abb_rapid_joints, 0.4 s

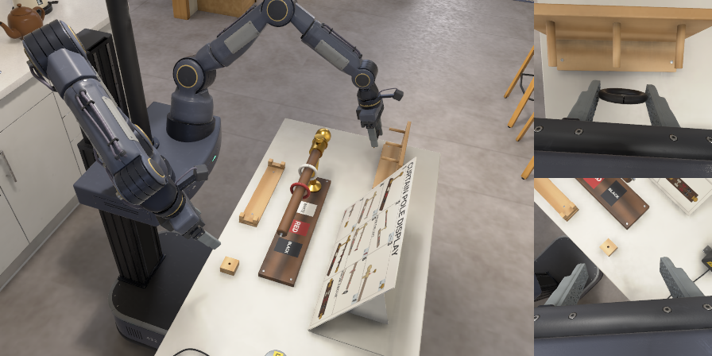R joints 27 -4 -9 108 15 63 -95, 358 -364 262, 32 38 -87, 77 -64 0, 90. L joints 2 46 -8 72 -15 41 -4, 654 282 124, 34 -2 -94, -6 -100 0, 55. Torso joints 578. Base. Camera 682 -939 1022, -22 69 -68, 94 33 3
T_ROB_R: MoveAbsJ [27.3,-3.8,-9.2,107.9,15.2,63.4,-95.5], vmax, fine, tool0;
T_ROB_R: g_MoveTo 89.8;
T_ROB_L: MoveAbsJ [2.0,46.0,-7.7,71.9,-15.1,40.6,-3.9], vmax, fine, tool0;
T_ROB_L: g_MoveTo 55.0;
Set_torso [578.3];
Set_base [0.0,0.0,0.0];

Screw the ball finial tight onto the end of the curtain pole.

T_ROB_R: MoveAbsJ [27.3,-3.7,-9.2,107.9,15.3,63.4,-95.5], vmax, fine, tool0;
T_ROB_L: MoveAbsJ [0.9,31.9,-1.3,82.2,-15.5,47.6,-16.4], vmax, fine, tool0;
T_ROB_L: g_MoveTo 52.1;
